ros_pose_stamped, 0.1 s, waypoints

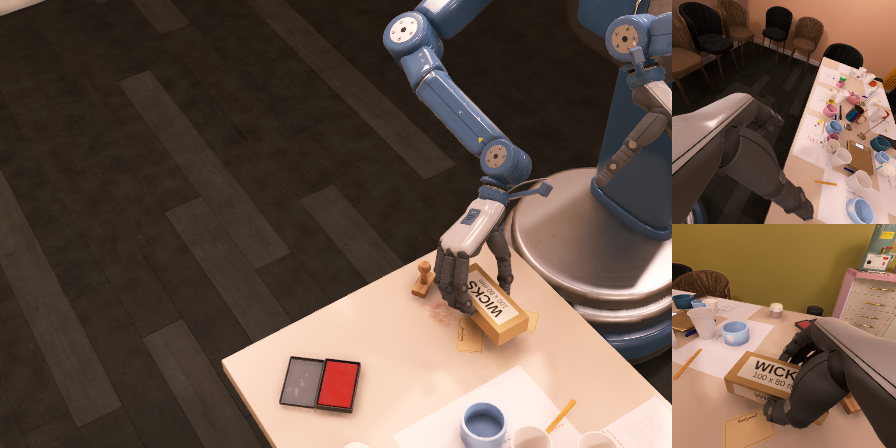R 744 269 75, 17 52 -84, 99 -6 16, 71, tips 21 16 176, 30 109 178, 5 108 178, -18 106 173, -39 110 155. L 535 428 369, 65 24 -72, 52 -83 19, 136, tips 21 15 175, 30 -148 177, 6 -149 178, -18 -150 173, -40 -147 146. Camera 1569 1047 1508, -36 -58 -73, -82 57 -5
right_pose: {position: {x: 0.7440, y: 0.2689, z: 0.0750}, orientation: {x: -0.684, y: -0.672, z: -0.251, w: 0.131}}
right_gripper: {position: 0.0712}
right_thumb: {thumb_x: 0.0214, thumb_y: 0.0162, thumb_z: 0.1763}
right_index: {index_x: 0.0295, index_y: 0.1095, index_z: 0.1779}
right_middle: {middle_x: 0.0055, middle_y: 0.1079, middle_z: 0.1780}
right_ring: {ring_x: -0.0176, ring_y: 0.1062, ring_z: 0.1729}
right_little: {little_x: -0.0387, little_y: 0.1105, little_z: 0.1550}
left_pose: {position: {x: 0.5353, y: 0.4284, z: 0.3688}, orientation: {x: -0.882, y: -0.288, z: -0.373, w: 0.015}}
left_gripper: {position: 0.1363}
left_thumb: {thumb_x: 0.0213, thumb_y: 0.0154, thumb_z: 0.1753}
left_index: {index_x: 0.0299, index_y: -0.1484, index_z: 0.1770}
left_middle: {middle_x: 0.0057, middle_y: -0.1490, middle_z: 0.1779}
left_ring: {ring_x: -0.0178, ring_y: -0.1499, ring_z: 0.1726}
left_little: {little_x: -0.0399, little_y: -0.1470, little_z: 0.1459}

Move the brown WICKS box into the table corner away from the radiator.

right_pose: {position: {x: 0.6583, y: 0.2309, z: 0.0702}, orientation: {x: -0.685, y: -0.672, z: -0.246, w: 0.135}}
right_gripper: {position: 0.0565}
right_thumb: {thumb_x: 0.0215, thumb_y: 0.0230, thumb_z: 0.1758}
right_index: {index_x: 0.0295, index_y: 0.1058, index_z: 0.1775}
right_middle: {middle_x: 0.0057, middle_y: 0.1066, middle_z: 0.1772}
right_ring: {ring_x: -0.0175, ring_y: 0.1047, ring_z: 0.1727}
right_little: {little_x: -0.0387, little_y: 0.1103, little_z: 0.1550}
left_pose: {position: {x: 0.5353, y: 0.4279, z: 0.3686}, orientation: {x: -0.882, y: -0.288, z: -0.373, w: 0.015}}
